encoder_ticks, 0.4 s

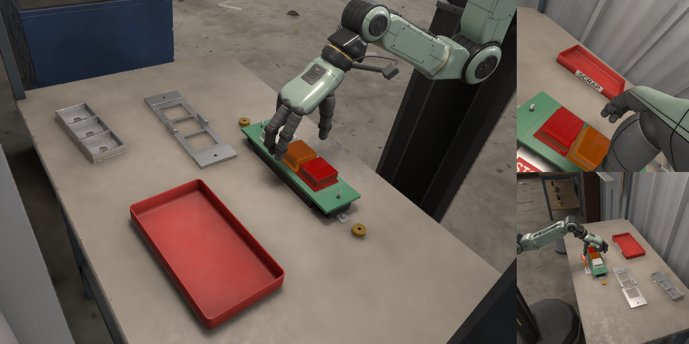R joints 27 -12 127 7 -78 -11, 453 -136 86, 0 0 -100, 97 -25 0, 108, tips 19 -7 149, 31 119 150, 9 120 150, -13 48 80. Torso joints 761. Base. Camera 1071 214 597, -61 -44 -65, -65 75 10
2350,1911,3488,2132,1158,1920,108,19,-7,149,31,119,150,9,120,150,-13,48,80,761,0,0,2048

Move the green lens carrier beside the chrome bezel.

2348,1899,3445,2129,1213,1920,107,19,-6,149,31,120,150,9,120,150,-13,48,80,761,0,0,2048
